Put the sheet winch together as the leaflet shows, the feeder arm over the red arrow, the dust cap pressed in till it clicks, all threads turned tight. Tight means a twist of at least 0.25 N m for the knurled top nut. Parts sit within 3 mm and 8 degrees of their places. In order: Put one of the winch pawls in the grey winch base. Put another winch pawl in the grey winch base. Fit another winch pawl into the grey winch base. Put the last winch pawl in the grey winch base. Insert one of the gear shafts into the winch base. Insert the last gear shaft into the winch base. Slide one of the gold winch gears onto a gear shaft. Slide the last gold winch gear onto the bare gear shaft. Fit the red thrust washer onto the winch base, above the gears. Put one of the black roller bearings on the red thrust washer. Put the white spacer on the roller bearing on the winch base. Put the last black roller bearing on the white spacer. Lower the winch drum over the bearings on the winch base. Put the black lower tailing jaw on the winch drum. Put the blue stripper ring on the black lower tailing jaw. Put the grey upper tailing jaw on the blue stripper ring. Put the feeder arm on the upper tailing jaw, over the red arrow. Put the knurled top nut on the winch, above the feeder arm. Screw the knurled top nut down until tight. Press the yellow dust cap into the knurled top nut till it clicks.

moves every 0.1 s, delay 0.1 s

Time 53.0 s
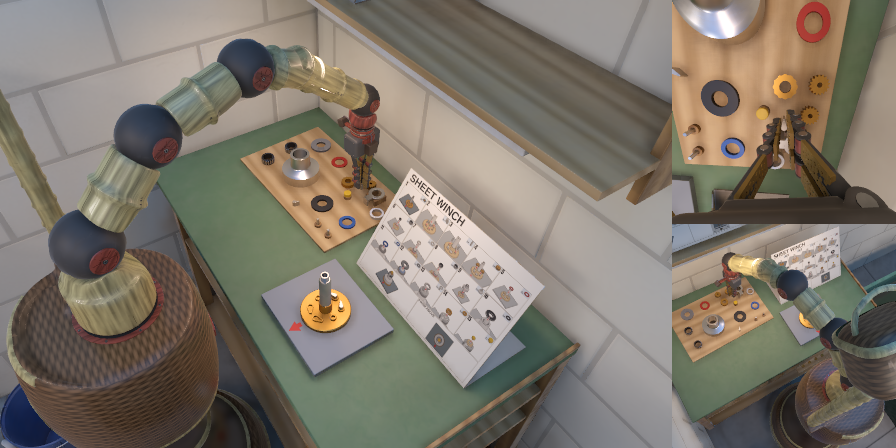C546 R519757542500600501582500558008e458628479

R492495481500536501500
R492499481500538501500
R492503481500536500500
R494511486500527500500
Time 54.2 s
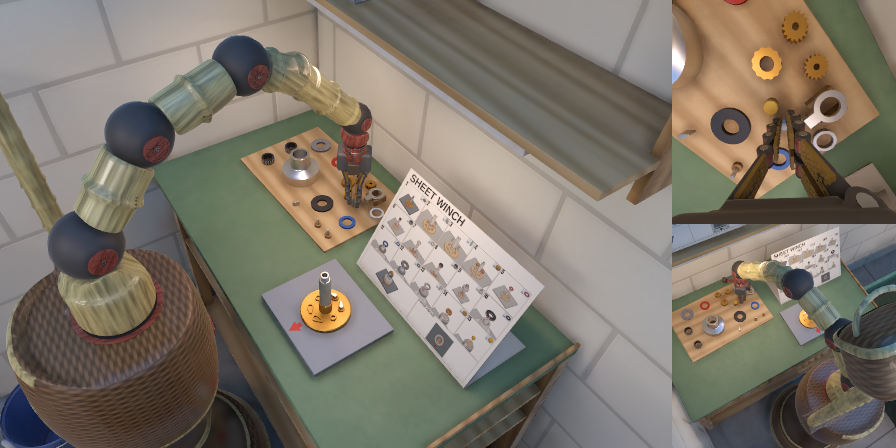C546 R515765532500600500600500493008e457626476

hold
hold
hold
R500497499500500500500
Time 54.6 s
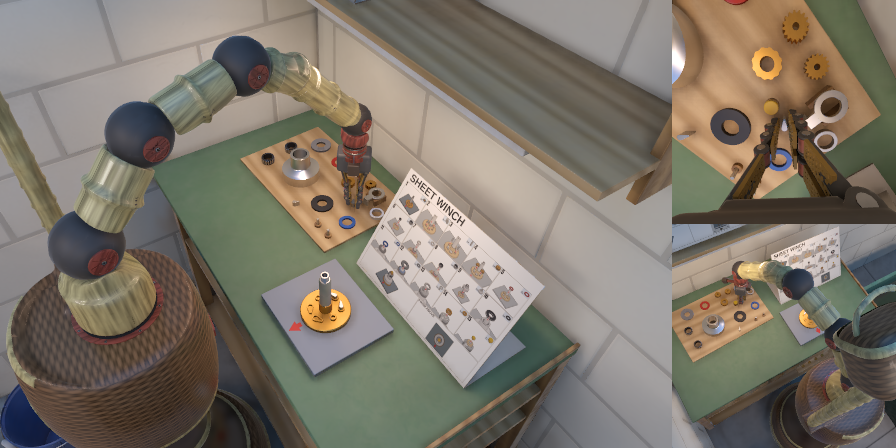C546 R515765532500600500600500493017e457626476

hold
hold
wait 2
R500488498
R500476498500499500500
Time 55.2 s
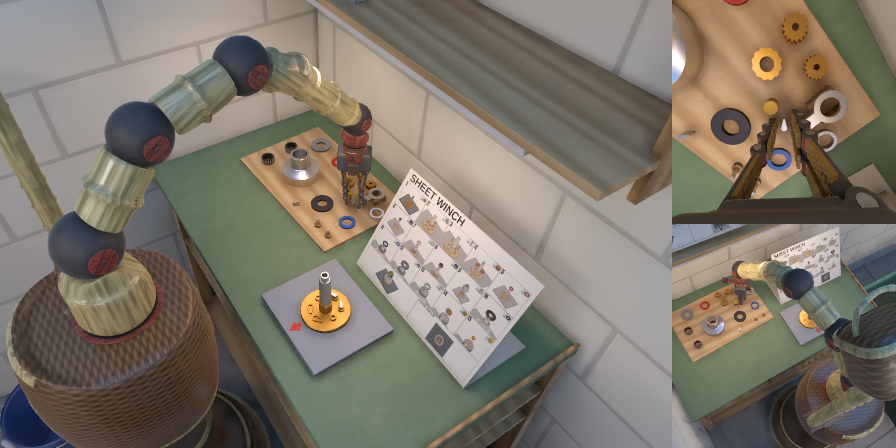C546 R515765532500600500600500493021e457626476

R500463497500496500500
R499461495500491500505
R500473493500483500500
R500493491500478500500
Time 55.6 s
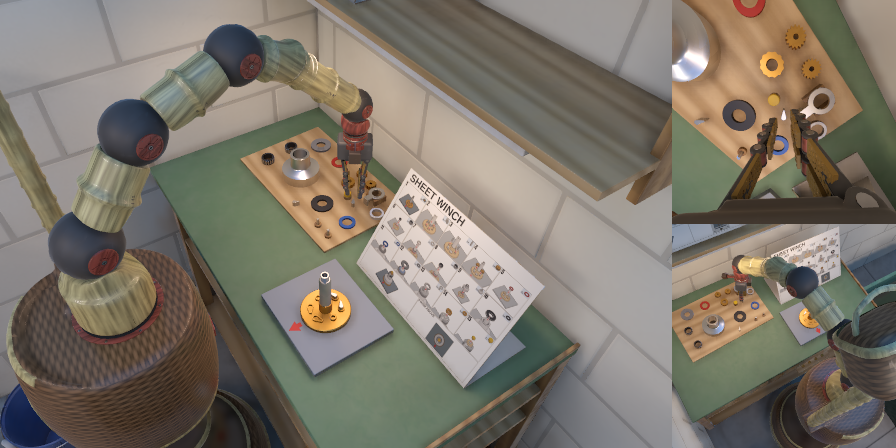C546 R515751531501600501600499502021e454617472

R499512492499484501500
R500518496
R500513498500499500500
hold
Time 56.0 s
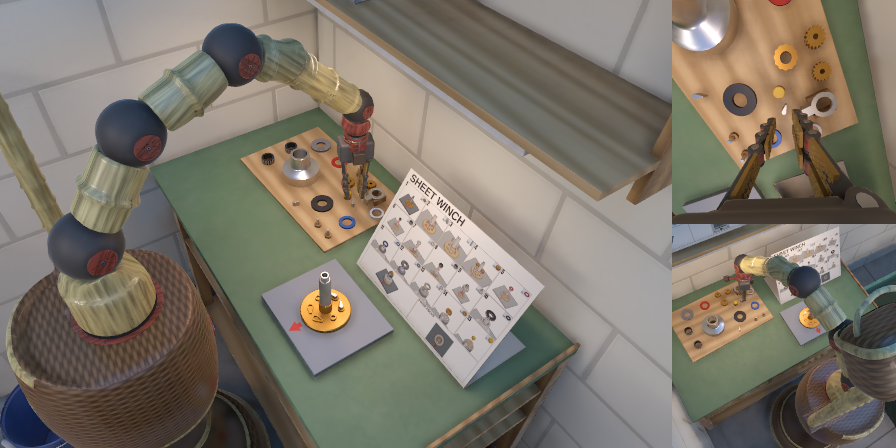C546 R515756529499600500598501521026e456620473

hold
hold
hold
hold
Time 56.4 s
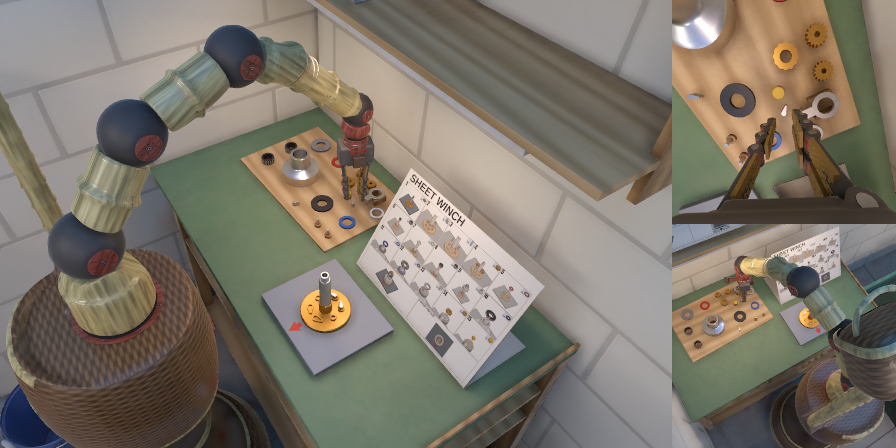C546 R515756529500600500598500521026e456619472

hold
hold
hold
hold
R499508498500503500500
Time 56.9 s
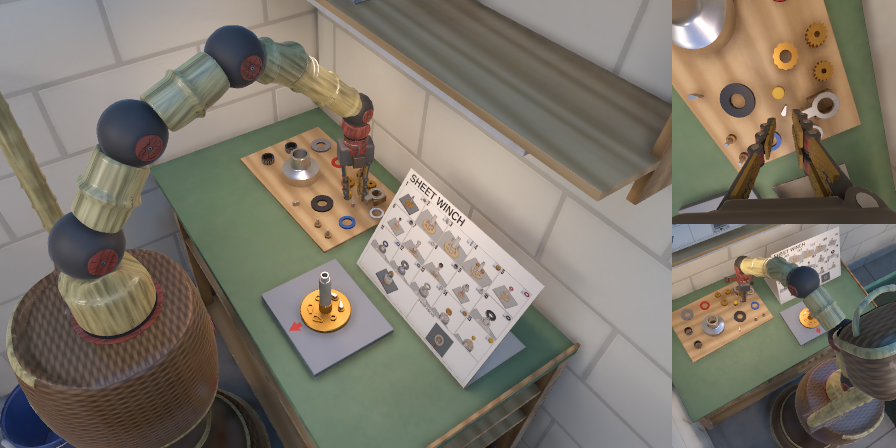C546 R515756529500600500598500521026e456619472

R499518498500505500500
R499521498
R500515499
R499507499
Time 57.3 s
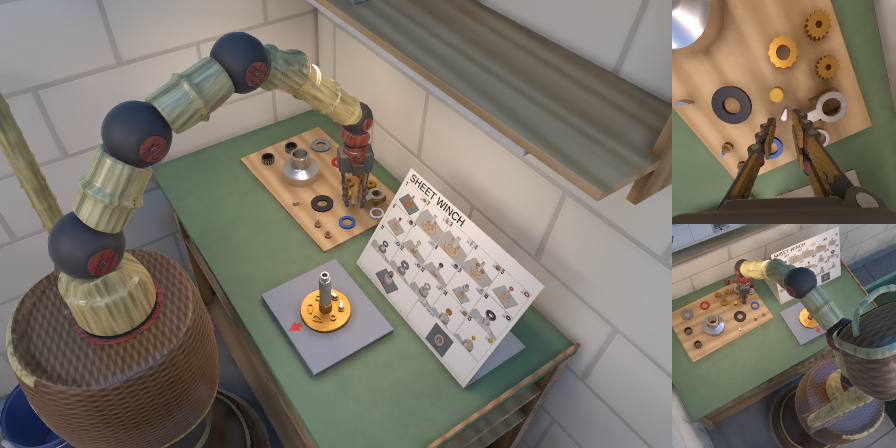C546 R515764529500600500599500516026e457624474

R499501498500501500500
hold
R500498499500500500474
hold
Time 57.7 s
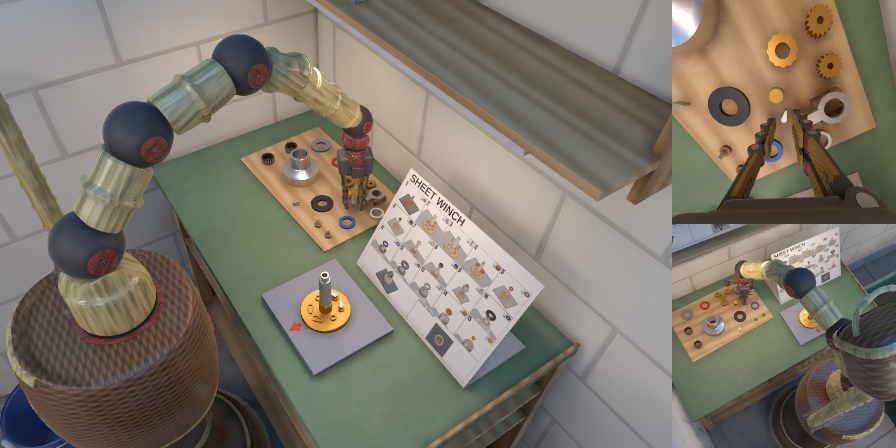C546 R515764528500600500599500516026e458625474

hold
hold
hold
hold
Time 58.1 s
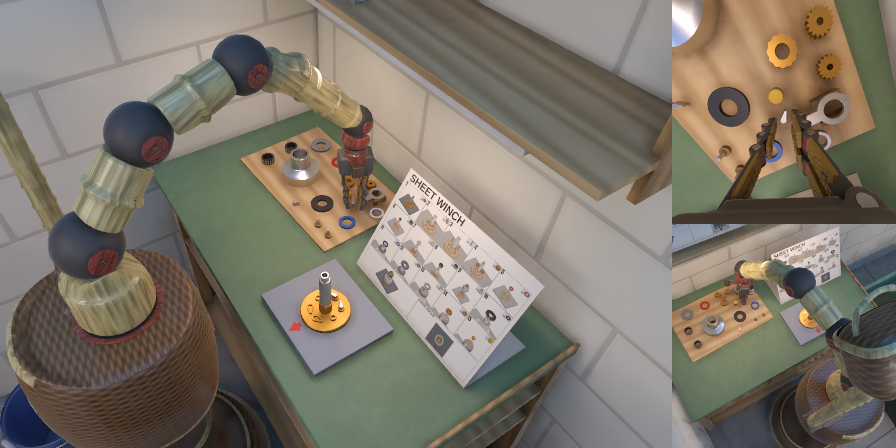C546 R515764529500600500599500516019e458625474

hold
hold
hold
hold
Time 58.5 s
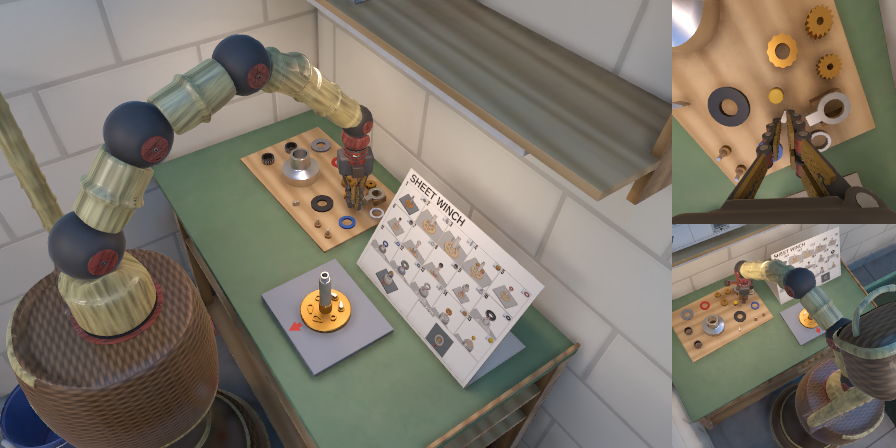C546 R515764529500600500599500516009e458625474

hold
hold
hold
hold
R499487497501499500500
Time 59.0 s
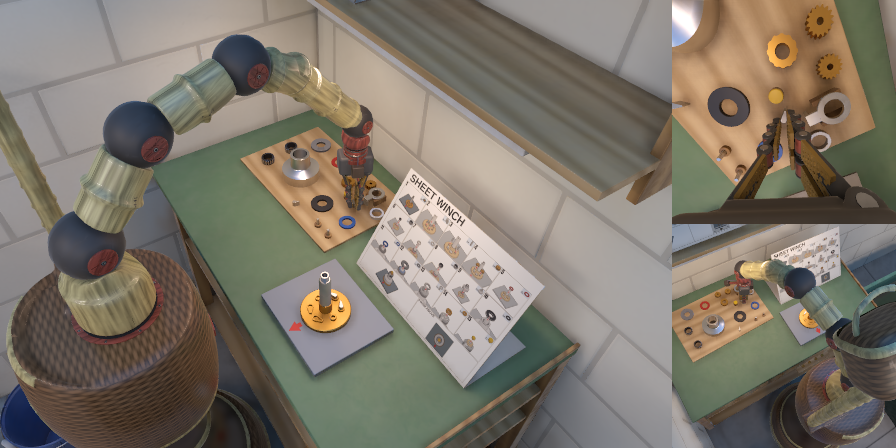C546 R515764529500600500599500516008e458625474

R498476495501496500500
R496470485501483500500
R492474473501469501500
R491479467502462501500
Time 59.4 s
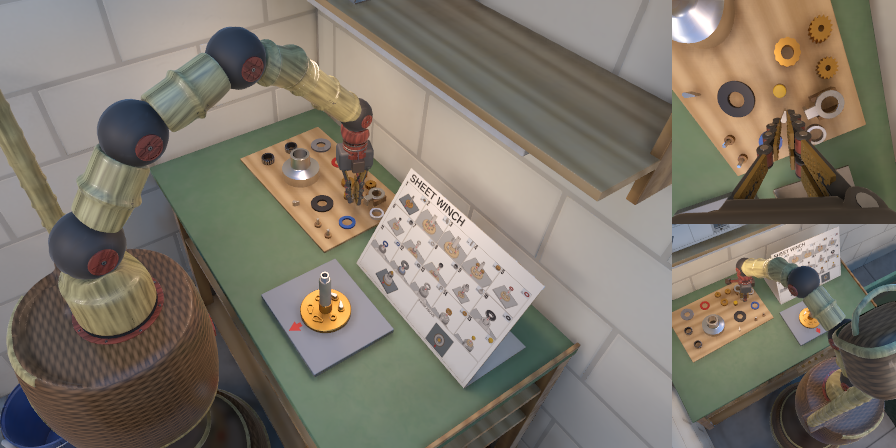C546 R515757526500600501596500526008e455619471

R491483466502460501500
R491486466502459501500
R491486467502459500500
R491485467502460500500
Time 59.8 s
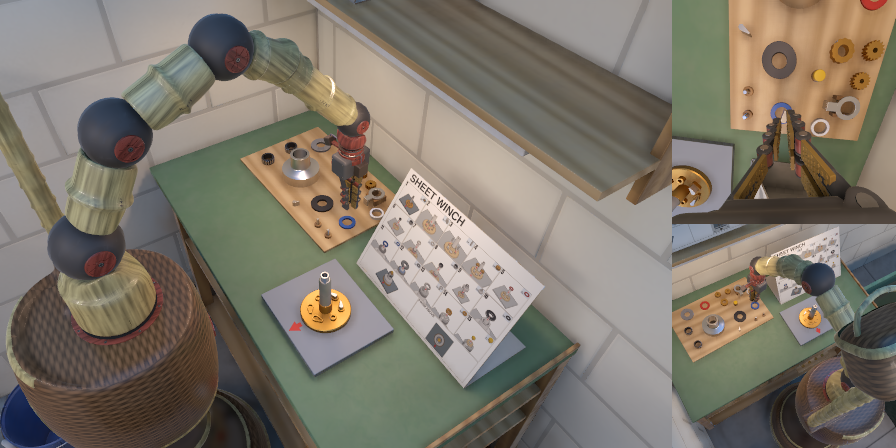C546 R510749511497600504561498579008e451606459

R491486466502460500500
R491486466503459500500
R491485466503459499500
R490485466503459499500
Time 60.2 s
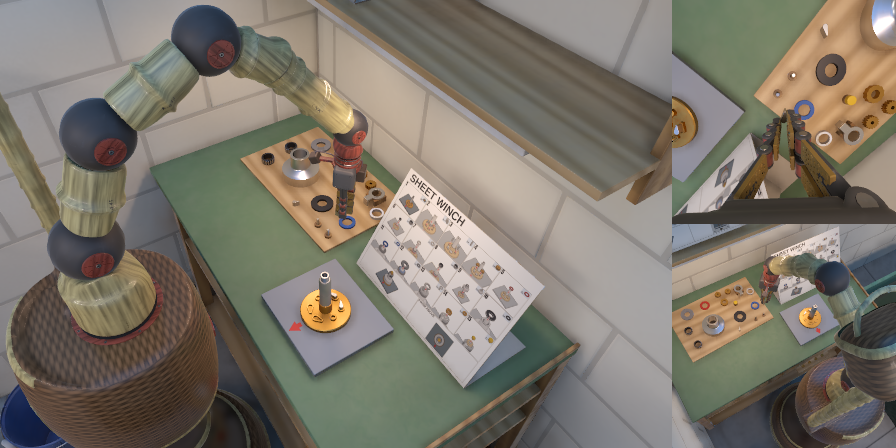C546 R507745499496600506513494599008e449601452

R491485466503459498500
R491486466503460498500
R491486466503460498500
R491486466504459498500
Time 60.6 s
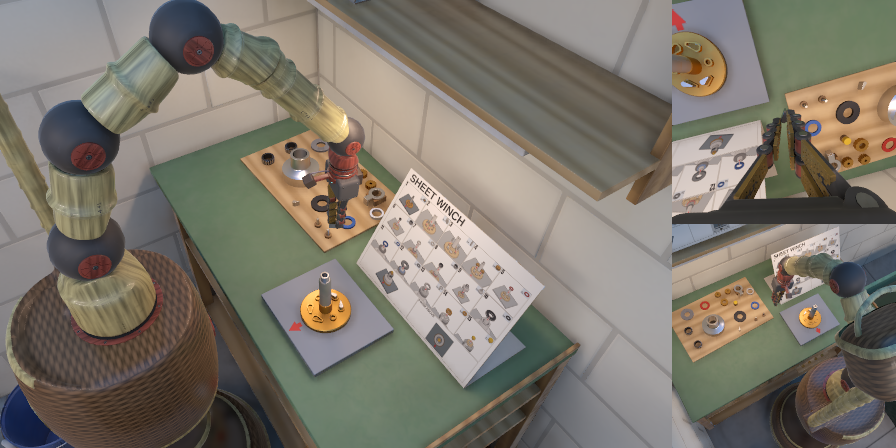C546 R503739485494599509456490589008e444594442

R491486466504459498500
R491486466504460498500
R491486466504460497500
R491486466505460497500
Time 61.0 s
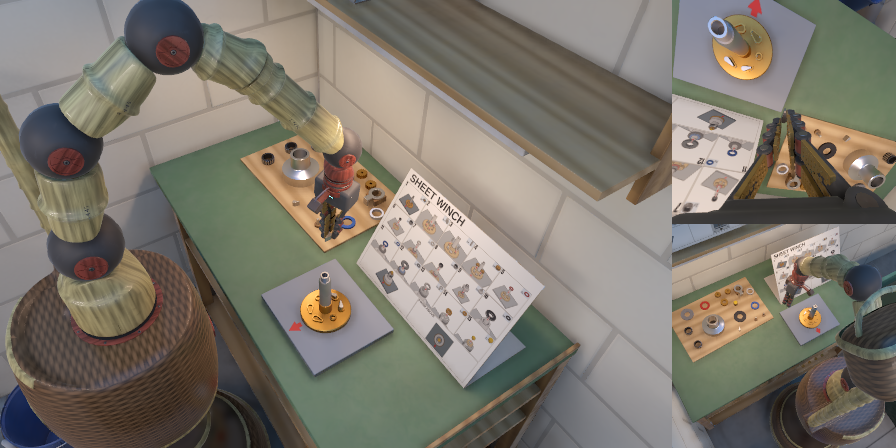C546 R499734471491599511413487548008e439589433

R491485466505459496500
R491486466505459496500
R491486466505460496500
R491486466505460496500
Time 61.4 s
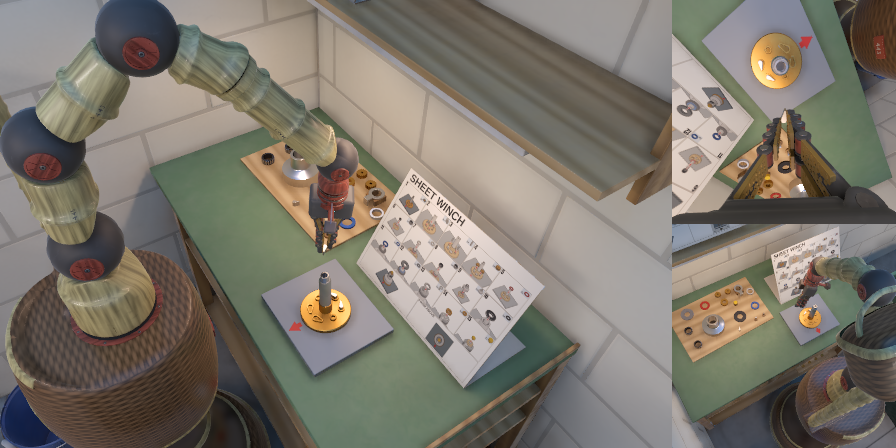C546 R495728455489598514402492483008e431584423

R491486467505460496500
R490489467506460495500
R491495467506460495500
R490506467506461495500
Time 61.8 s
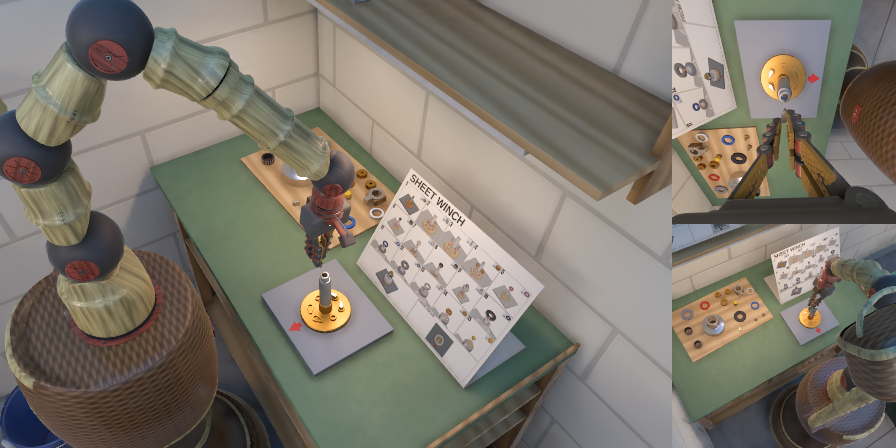C546 R492723441487598517427502432008e426582416

R491519469505463495500
R494535478504473496500
R497547487502485498500
R498551495500494499500
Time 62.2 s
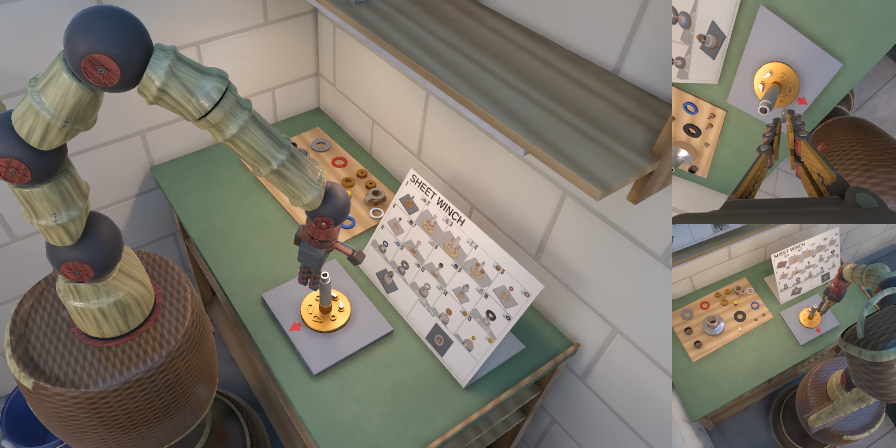C546 R488734430485597518465512407008e434588413

R499549499
R499539500
R498528500
R499514500
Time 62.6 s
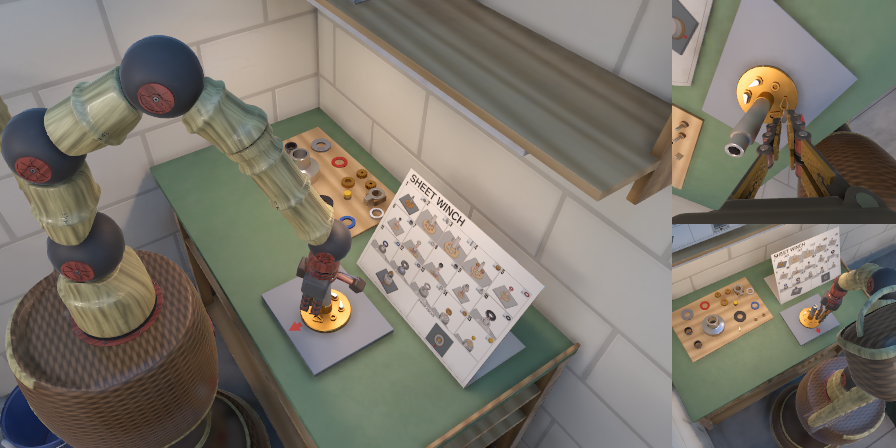C546 R488753429484597517467511406008e444597414

R498504500500500499500
hold
hold
hold
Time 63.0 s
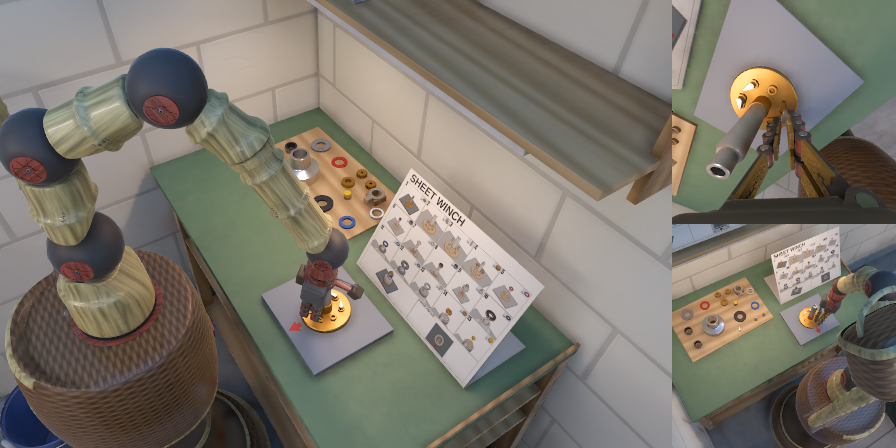C546 R488755429485597517468512406008e443599414

hold
R499499501
R499499501
hold
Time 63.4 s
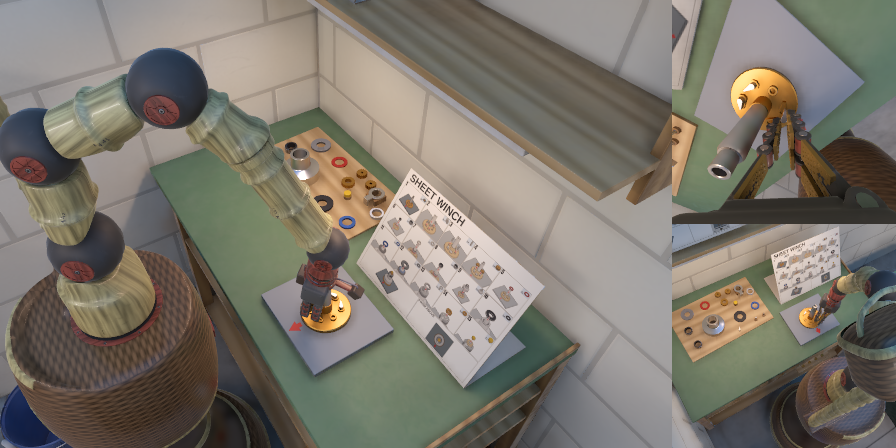C546 R488756430485597517467512406008e443599414

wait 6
R499500501
R499502502
R500503502
R500503501
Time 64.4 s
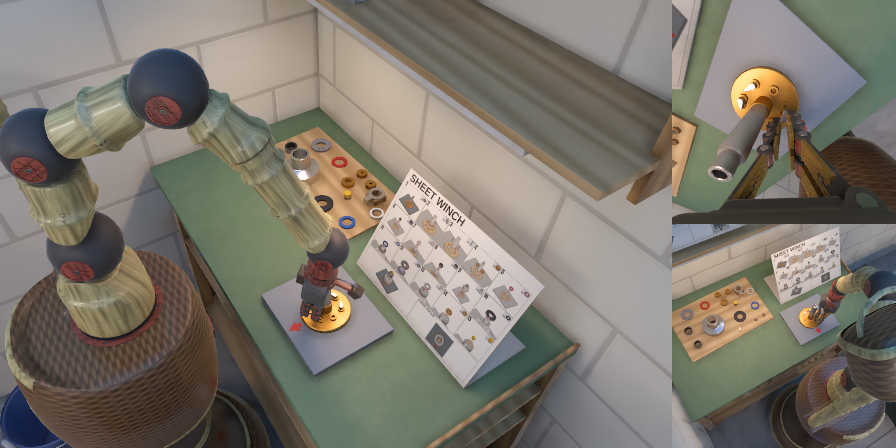C546 R488757430485597517467512406008e444600414

R500503500
R500502499
R501500498500500499500
R502499498
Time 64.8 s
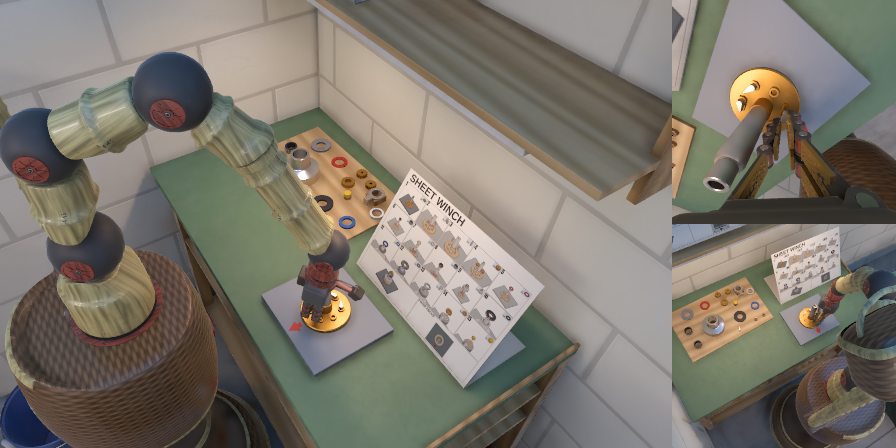C546 R489758430485597517467512406008e444601414

R501500499499500497500
R499501500495500493500
R496501501492500490500
R496501502491500489500
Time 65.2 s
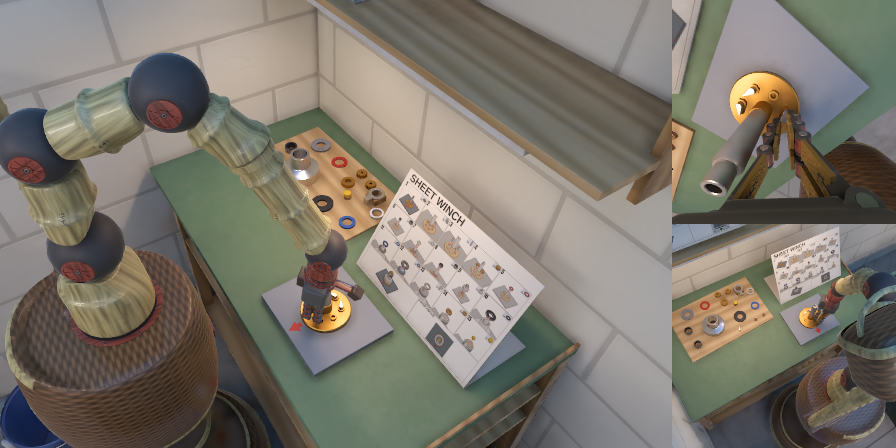C546 R489759430492599513468510406008e440600416

R497501502493500491500
R498501501
R499501500498500499500
R499500500
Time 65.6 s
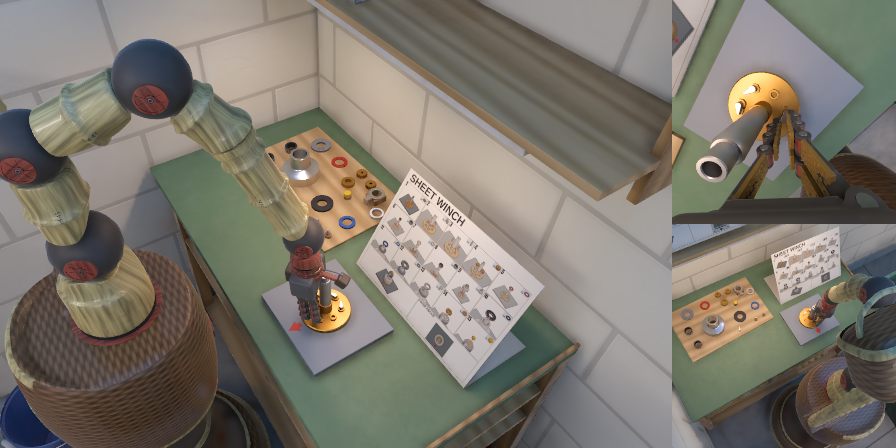C546 R488760431503600505469505405008e437599419

hold
hold
R499500500501500501510
R499500500501500501506
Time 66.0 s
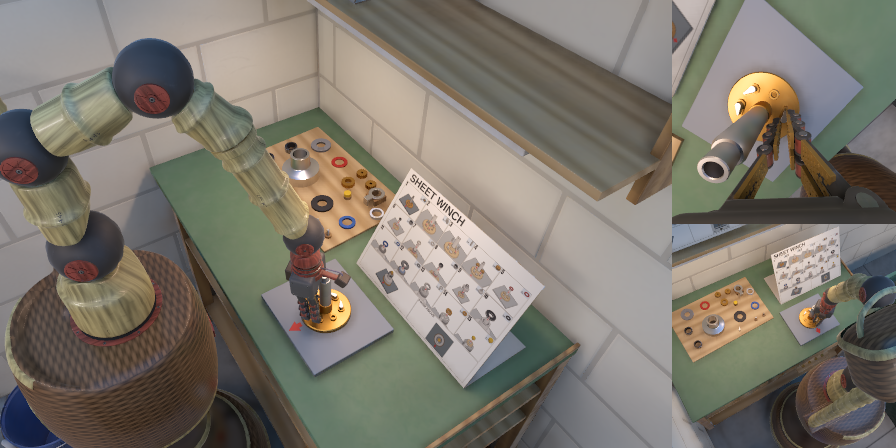C546 R488760431502600504469504405008e437598419

hold
hold
hold
R499498499
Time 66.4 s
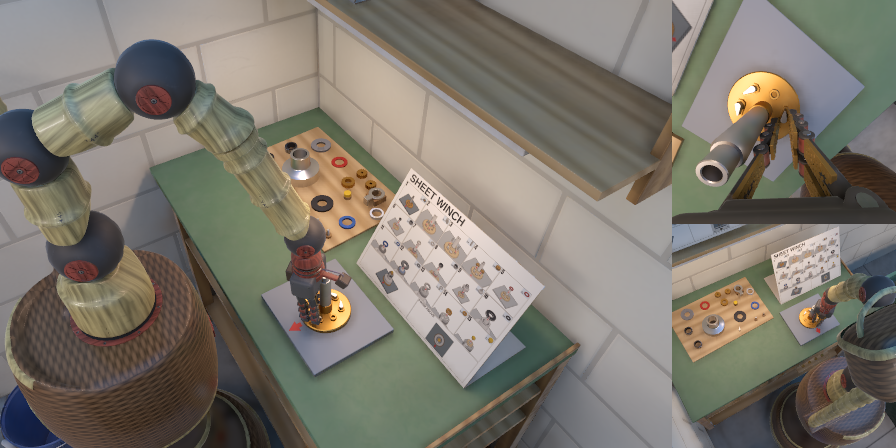C546 R488760431502600504469504405014e438599419

hold
hold
hold
R499486500
R499472500
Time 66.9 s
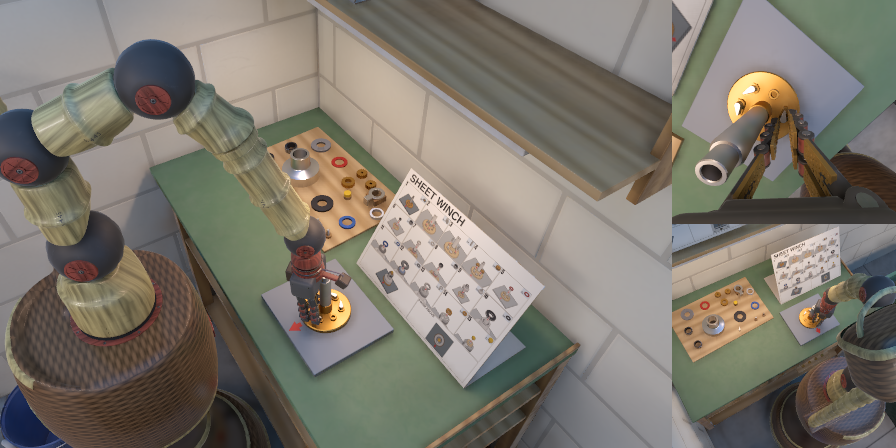C546 R488758431501600504469504405014e437598419

R499456500
R498447501500499500500
R498443509499498500500
R496448520499496500512
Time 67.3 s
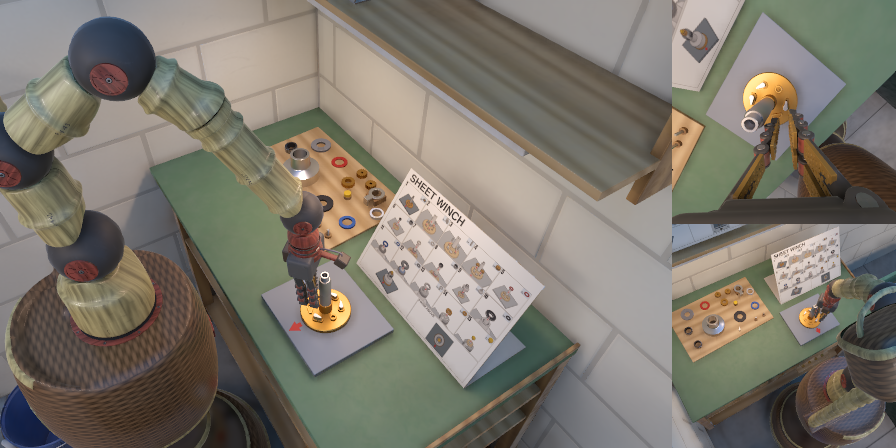C546 R488741431502600504470505405014e426590417

R493466536499493501500
R491486550500491501500
R490502557500490501500
R490509557500489501500
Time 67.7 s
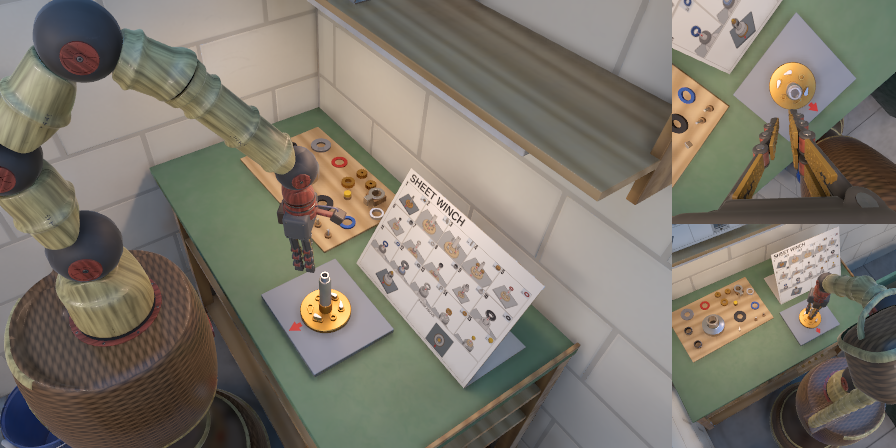C546 R485730448502600503480503402019e416584420

R489511557500489501500
R488511556501489500500
R488511556501489500500
R488511556501489501500
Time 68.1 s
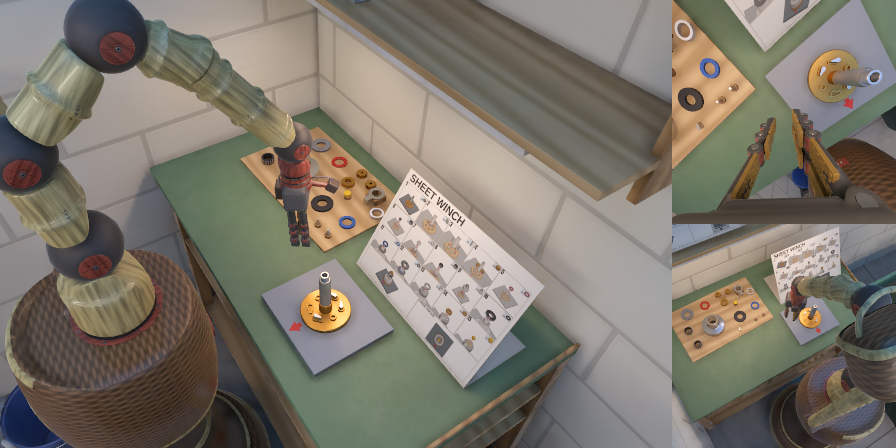C546 R481735472502600501496501400026e421587430

R489512557501489501500
R490512557501490500500
R489511557501490500500
R489511556501489500500
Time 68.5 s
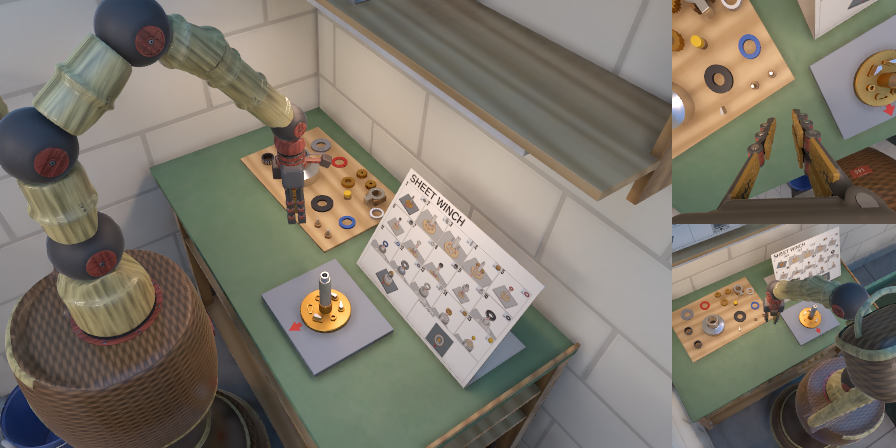C546 R476740499501600500513500401026e426594448

R489511556501489501500
R489512556501489501500
R490515554501490500500
R490519549501491500500
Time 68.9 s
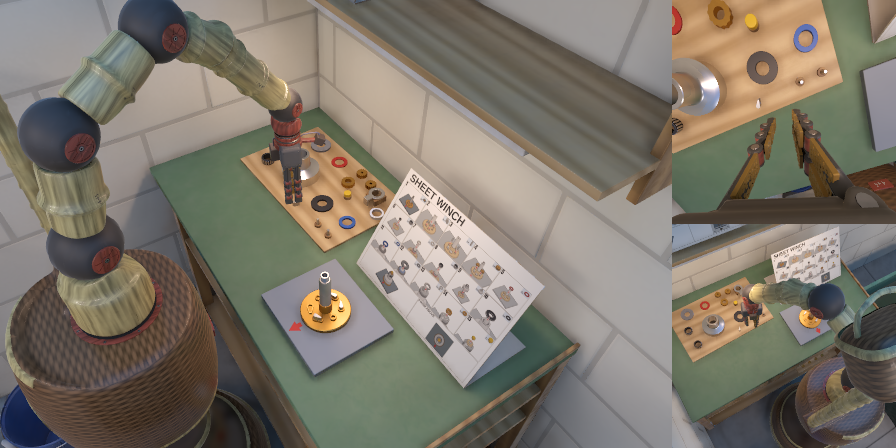C546 R472746522500600499528499404026e428602463

R493524531501494500500
R497524512
R499515500
R500504499
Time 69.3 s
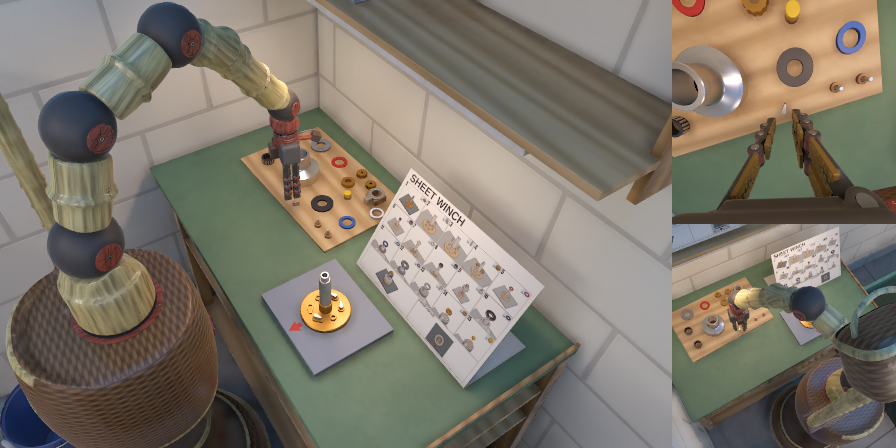C546 R471755531500600499533499406026e430609471

hold
hold
hold
hold
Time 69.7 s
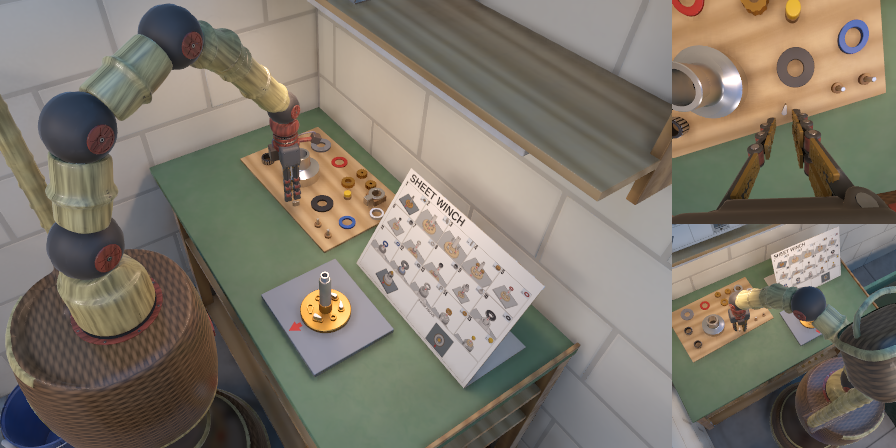C546 R470756531500600500533500406026e430609471

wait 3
R500498498
R500497497
hold
hold
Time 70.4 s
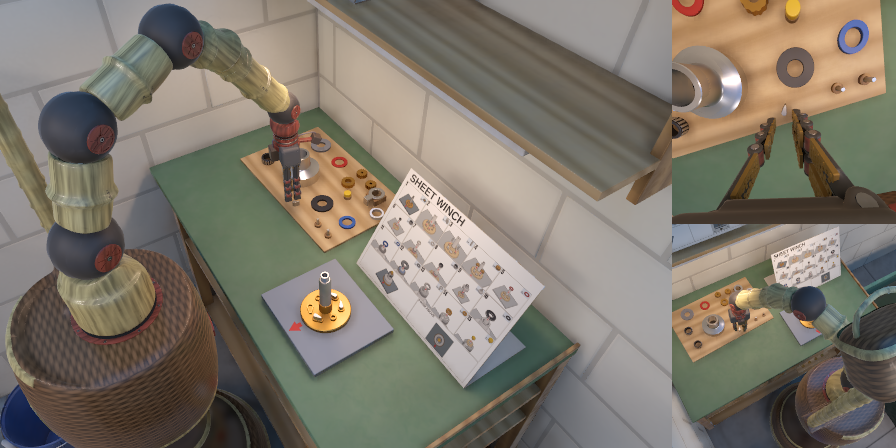C546 R471755530500600500533500406026e430609470

hold
R500509499500498501500
R500519499500496501500
R500522499
